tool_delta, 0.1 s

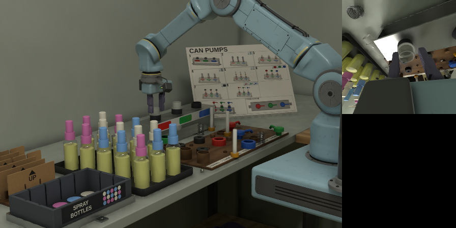R -68 397 1799, -1 100 0, 69 0 73, 37. Base. Camera 1298, 0 22 97, 100 2 0

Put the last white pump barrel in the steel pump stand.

R489498497501503499500 B500500500
